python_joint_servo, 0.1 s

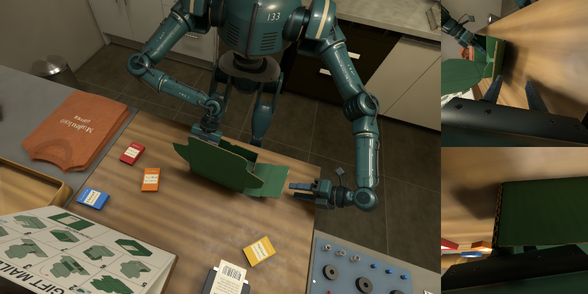R joints 65 28 -94 107 29 -86 86, 481 -85 823, 56 -11 -82, 3 99 -10, 25. L joints 63 40 -70 38 129 -93 -20, 533 281 854, -15 -81 -57, 11 56 -83, 48. Torso joints 386. Base. Camera 906 71 1594, -54 -10 -84, -26 96 5
right.servo_j([1.135, 0.481, -1.632, 1.876, 0.513, -1.496, 1.501])
right.gripper.move(0.025)
left.servo_j([1.098, 0.694, -1.219, 0.662, 2.250, -1.616, -0.354])
left.gripper.move(0.048)
torso.move(0.386)
base.move(0.000, 0.000, 0.000)

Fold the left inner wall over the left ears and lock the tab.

right.servo_j([1.127, 0.481, -1.643, 1.872, 0.494, -1.485, 1.507])
right.gripper.move(0.024)
left.servo_j([1.075, 0.722, -1.233, 0.806, 2.266, -1.527, -0.284])
